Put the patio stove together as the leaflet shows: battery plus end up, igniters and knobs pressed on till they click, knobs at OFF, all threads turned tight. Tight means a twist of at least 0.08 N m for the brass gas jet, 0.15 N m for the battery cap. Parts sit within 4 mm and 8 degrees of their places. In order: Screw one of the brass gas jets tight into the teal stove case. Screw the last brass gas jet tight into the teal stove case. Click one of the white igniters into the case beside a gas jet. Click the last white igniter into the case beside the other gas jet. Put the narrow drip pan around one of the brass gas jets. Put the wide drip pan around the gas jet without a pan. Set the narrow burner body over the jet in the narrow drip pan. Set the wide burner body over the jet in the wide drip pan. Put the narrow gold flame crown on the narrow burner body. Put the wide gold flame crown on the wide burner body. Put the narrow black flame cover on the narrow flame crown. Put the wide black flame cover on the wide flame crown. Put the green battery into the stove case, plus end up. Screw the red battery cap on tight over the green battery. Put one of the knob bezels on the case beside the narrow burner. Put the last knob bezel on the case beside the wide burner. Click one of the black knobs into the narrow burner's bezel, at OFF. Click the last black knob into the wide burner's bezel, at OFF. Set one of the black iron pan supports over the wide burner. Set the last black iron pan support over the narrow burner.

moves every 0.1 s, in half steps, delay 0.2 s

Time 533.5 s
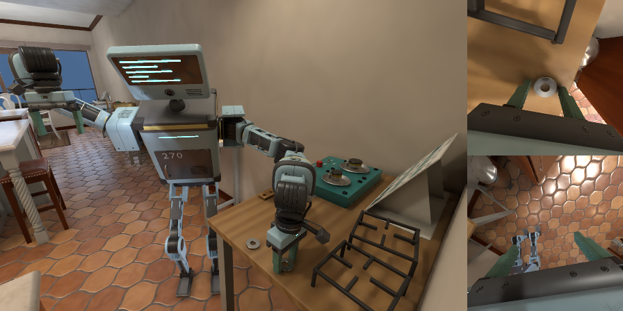C520 R364535415500600500400500496110e314507467 L535618358499600500422499438056e554564433

L500500498500500500460
L500500500500500500460
L500500500500498500490
L500500500500498500490
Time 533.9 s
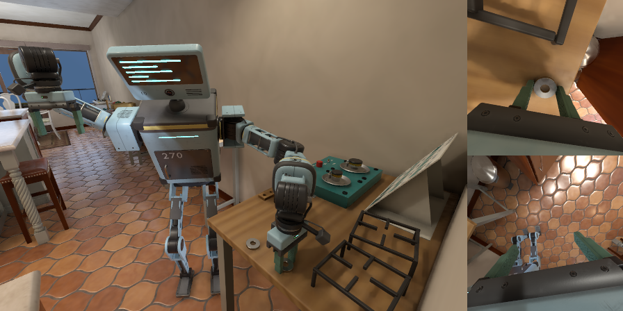C520 R364535415500600500400500496110e314507467 L535618358499600500422499438043e554564433

L500500500500500500490
hold
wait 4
L502480506
L505458514
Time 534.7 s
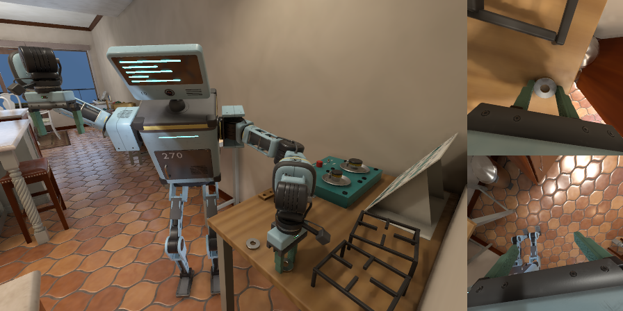C520 R364535415500600500400500496110e314507467 L535618358499600500422499437043e554564433

L516446535e539474530
L527446561e558474549
L542452586500500500500
L547462600
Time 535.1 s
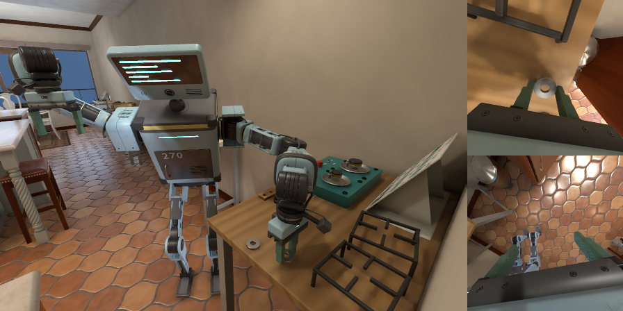C520 R364535415500600500400500496110e314507467 L537611361499600499422499437043e559561436

L551472609
L550478611
L552484613
L552486613
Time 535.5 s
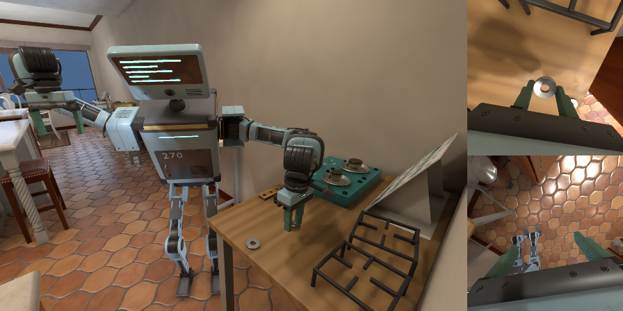C520 R364535415500600500400500496110e314507467 L547602382499600499422499437043e575558454

L552488613
L552490613
L552494615
L552496615
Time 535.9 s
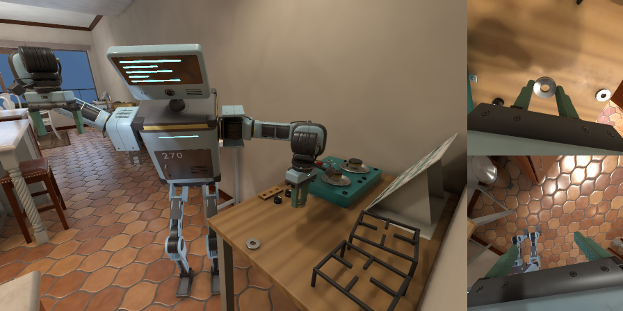C520 R364535415500600500400500496110e314507467 L558599406499600499422499437043e585555479

L552496613e498474628
L552496613e486480627
L552498613e474480623
L552500613e464480622
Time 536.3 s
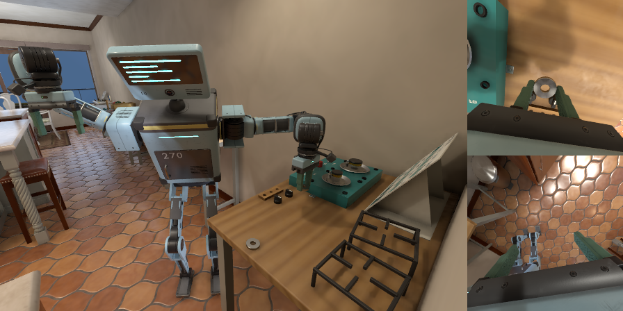C520 R364535415500600500400500496110e314507467 L570598431499600499422499437043e588550507

L550500613e456484616
L551500609e451488604
L547504602e449492590
L541504592e452496574
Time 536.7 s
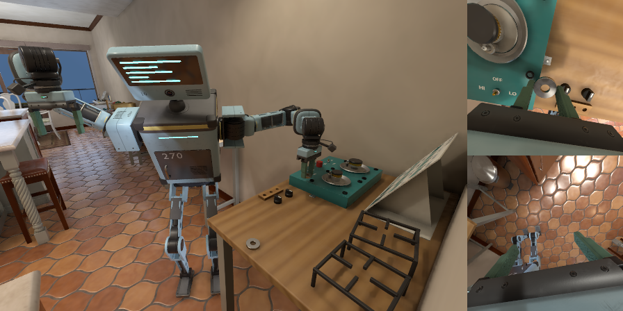C520 R364535415500600500400500496110e314507467 L582598455499600499422498437043e580546533

L534504574e461498554
L527508557e470500539
L516514535
L507520516
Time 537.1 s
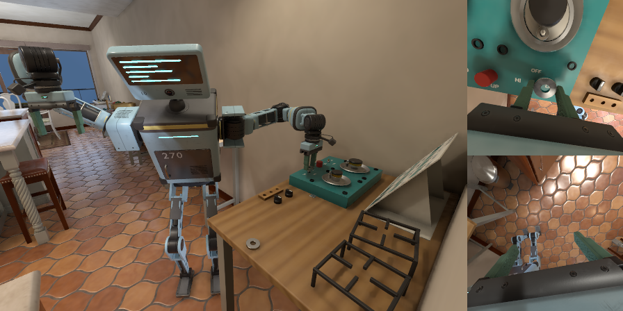C520 R364535415500600500400500496110e314507467 L591599475498600499422498437043e570545550

L502514504
L500506500
L500502500
hold
